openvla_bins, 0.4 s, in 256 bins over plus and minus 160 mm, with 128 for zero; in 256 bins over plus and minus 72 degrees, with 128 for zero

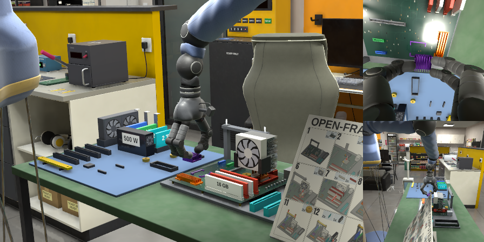R 29 100 1665, 2 97 23, -69 18 -70, 31, tips 0 -29 159, 15 25 161, -15 25 161. Base. Camera 577, -4 -97 -24

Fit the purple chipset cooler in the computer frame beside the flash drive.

146 147 132 128 132 129 28 128 128 128 128 128 128 128 128 128 128 128 128
